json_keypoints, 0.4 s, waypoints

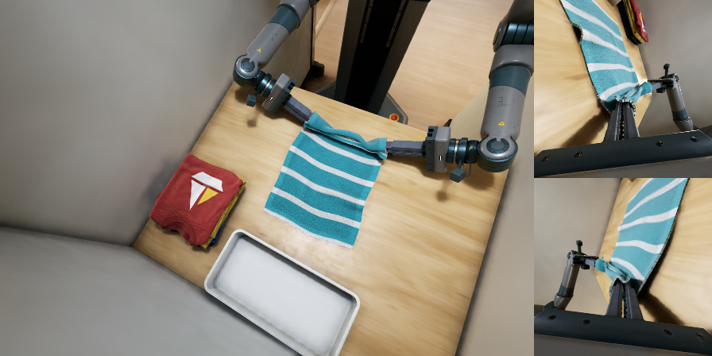R 354 -110 40, 22 89 -41, 11 -44 -89, 5. L 385 90 41, -3 -91 -41, -22 -40 89, 3. Camera 789 -23 812, -27 -21 -94, -31 94 -12
{"right": {"points": [327.8, -216.7, 88.9, 352.4, -105.0, 50.4, 355.1, -115.8, 28.6]}, "left": {"points": [388.4, 199.0, 90.2, 382.4, 85.2, 50.8, 387.5, 94.4, 30.3]}}

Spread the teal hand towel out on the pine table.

{"right": {"points": [326.1, -216.8, 87.4, 350.6, -104.9, 49.2, 353.4, -116.8, 25.5]}, "left": {"points": [385.6, 198.7, 90.1, 380.2, 86.0, 48.0, 384.6, 94.2, 30.3]}}
